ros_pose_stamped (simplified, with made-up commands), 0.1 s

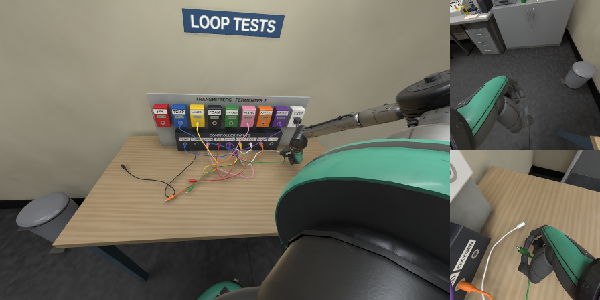R 318 -677 47, 56 0 -83, -59 -70 -40, 1, tips 17 34 106, 20 56 108, 6 46 62, -10 43 56, -22 42 51. L 423 416 176, 37 -26 -89, -25 -95 17, 10, tips 18 -29 106, 18 -65 108, 6 -44 74, -10 -41 66, -22 -39 60. Base. Head -41 37. Camera 99 -56 558, 56 -52 -64, -65 -76 5
right_pose: {position: {x: 0.3182, y: -0.6772, z: 0.0466}, orientation: {x: -0.881, y: 0.370, z: -0.270, w: 0.116}}
right_gripper: {position: 0.0014}
right_thumb: {thumb_x: 0.0166, thumb_y: 0.0344, thumb_z: 0.1061}
right_index: {index_x: 0.0203, index_y: 0.0561, index_z: 0.1078}
right_middle: {middle_x: 0.0065, middle_y: 0.0456, middle_z: 0.0619}
right_ring: {ring_x: -0.0100, ring_y: 0.0432, ring_z: 0.0557}
right_little: {little_x: -0.0219, little_y: 0.0419, little_z: 0.0506}
left_pose: {position: {x: 0.4229, y: 0.4160, z: 0.1758}, orientation: {x: 0.967, y: -0.106, z: 0.204, w: 0.113}}
left_gripper: {position: 0.0098}
left_thumb: {thumb_x: 0.0177, thumb_y: -0.0294, thumb_z: 0.1060}
left_index: {index_x: 0.0177, index_y: -0.0647, index_z: 0.1078}
left_middle: {middle_x: 0.0064, middle_y: -0.0436, middle_z: 0.0742}
left_ring: {ring_x: -0.0098, ring_y: -0.0406, ring_z: 0.0660}
left_little: {little_x: -0.0216, little_y: -0.0388, little_z: 0.0598}
base: {forward: 0.0000, left: 0.0000, turn_left: 0.000}
head: {pan: -0.708, tilt: 0.644}

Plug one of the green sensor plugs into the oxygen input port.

right_pose: {position: {x: 0.2959, y: -0.6840, z: 0.0420}, orientation: {x: -0.896, y: 0.353, z: -0.263, w: 0.057}}
right_gripper: {position: 0.0004}
right_thumb: {thumb_x: 0.0172, thumb_y: 0.0403, thumb_z: 0.1032}
right_index: {index_x: 0.0209, index_y: 0.0480, index_z: 0.1022}
right_middle: {middle_x: 0.0065, middle_y: 0.0453, middle_z: 0.0621}
right_ring: {ring_x: -0.0103, ring_y: 0.0427, ring_z: 0.0559}
right_little: {little_x: -0.0212, little_y: 0.0410, little_z: 0.0513}
left_pose: {position: {x: 0.4230, y: 0.4159, z: 0.1759}, orientation: {x: 0.967, y: -0.106, z: 0.204, w: 0.113}}
left_gripper: {position: 0.0101}
left_thumb: {thumb_x: 0.0177, thumb_y: -0.0299, thumb_z: 0.1068}
left_index: {index_x: 0.0177, index_y: -0.0651, index_z: 0.1079}
left_middle: {middle_x: 0.0064, middle_y: -0.0431, middle_z: 0.0744}
left_ring: {ring_x: -0.0098, ring_y: -0.0407, ring_z: 0.0654}
left_little: {little_x: -0.0214, little_y: -0.0387, little_z: 0.0598}
base: {forward: 0.0000, left: 0.0001, turn_left: 0.000}
